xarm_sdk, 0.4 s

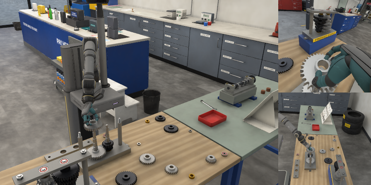R 548 -236 1036, 49 20 -85, 37 -93 -1, 20, tips 17 16 92, 17 60 93, 5 38 53. Base. Camera 1614 -727 1733, -74 53 -41, 59 81 0
arm.set_servo_cartesian([547.5, -236.1, 1036.2, -179.4, -32.0, 21.6])
arm.set_gripper_position(214)
arm.move_thumb(17.2, 16.0, 91.5)
arm.move_index(17.1, 60.0, 92.6)
arm.move_middle(5.4, 37.9, 53.0)
base.move(0.0, 0.0, 0.0)

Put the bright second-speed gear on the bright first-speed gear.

arm.set_servo_cartesian([548.3, -237.1, 994.5, -179.4, -32.0, 21.1])
arm.set_gripper_position(52)
arm.move_thumb(19.4, 37.1, 82.5)
arm.move_index(17.7, 39.7, 81.3)
base.move(-0.2, -0.2, 0.0)
